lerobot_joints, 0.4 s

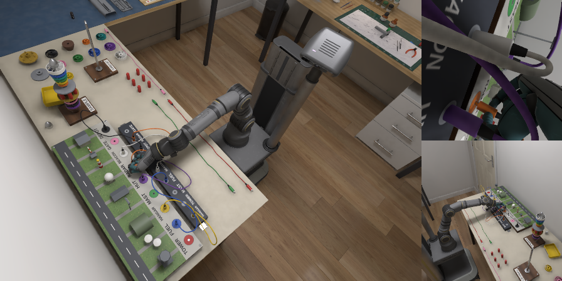R joints -1 16 0 86 -53 24 -10, 641 -70 49, 41 -74 -53, 87 49 -1, 2, tips 15 28 90, 15 47 91, 6 38 53. Torso joints 231. Base. Camera 805 411 987, -43 -33 -84, -75 65 13
{"j1.pos": -1.5, "j2.pos": 16.3, "j3.pos": 0.1, "j4.pos": 86.0, "j5.pos": -52.6, "j6.pos": 23.8, "j7.pos": -10.3, "grip.pos": 2, "thumb_x.pos": 15.3, "thumb_y.pos": 28.3, "thumb_z.pos": 89.8, "index_x.pos": 15.5, "index_y.pos": 47.4, "index_z.pos": 91.1, "middle_x.pos": 5.8, "middle_y.pos": 38.1, "middle_z.pos": 53.1, "t1.pos": 231.1, "forward.pos": 0.0, "left.pos": 0.0, "turn_left.pos": 0.0}

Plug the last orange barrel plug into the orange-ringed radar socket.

{"j1.pos": -2.1, "j2.pos": 16.4, "j3.pos": -0.3, "j4.pos": 86.4, "j5.pos": -53.6, "j6.pos": 23.7, "j7.pos": -9.2, "grip.pos": 0, "thumb_x.pos": 16.7, "thumb_y.pos": 35.8, "thumb_z.pos": 86.9, "index_x.pos": 16.8, "index_y.pos": 39.5, "index_z.pos": 87.3, "middle_x.pos": 5.8, "middle_y.pos": 38.0, "middle_z.pos": 52.3, "t1.pos": 230.9, "forward.pos": 0.0, "left.pos": 0.0, "turn_left.pos": 0.0}
